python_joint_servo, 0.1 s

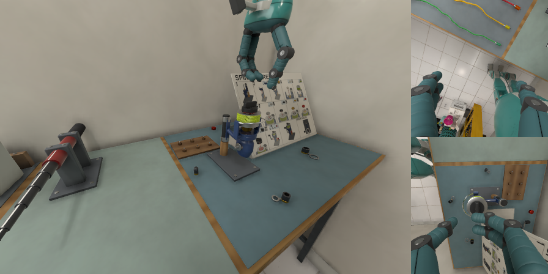R joints 70 108 -52 125 108 -85 54, 328 -384 257, 6 0 -100, 96 -27 6, 26, tips 0 -48 145, 12 -5 136, -12 -5 136. L joints 58 98 -17 124 -61 108 -33, 290 343 339, 1 0 -100, 10 -100 0, 126, tips 0 75 145, 12 -74 147, -12 -74 147. Torso joints 486. Base. Head -46 26. Camera 173 -66 273, 63 -65 -43, -72 -70 0
right.servo_j([1.220, 1.880, -0.916, 2.178, 1.881, -1.491, 0.935])
right.gripper.move(0.026)
right.move_thumb(0.000, -0.048, 0.145)
right.move_index(0.012, -0.005, 0.136)
right.move_middle(-0.012, -0.005, 0.136)
left.servo_j([1.017, 1.717, -0.300, 2.171, -1.073, 1.887, -0.575])
left.gripper.move(0.126)
left.move_thumb(0.000, 0.075, 0.145)
left.move_index(0.012, -0.074, 0.147)
left.move_middle(-0.012, -0.074, 0.147)
torso.move(0.486)
base.move(0.000, 0.000, 0.000)
head.move(-0.800, 0.449)

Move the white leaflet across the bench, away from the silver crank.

right.servo_j([1.192, 1.970, -0.928, 2.122, 1.959, -1.447, 0.530])
right.move_thumb(0.000, -0.049, 0.145)
right.move_index(0.012, -0.006, 0.137)
right.move_middle(-0.012, -0.006, 0.136)
left.servo_j([1.019, 1.715, -0.300, 2.171, -1.074, 1.888, -0.574])
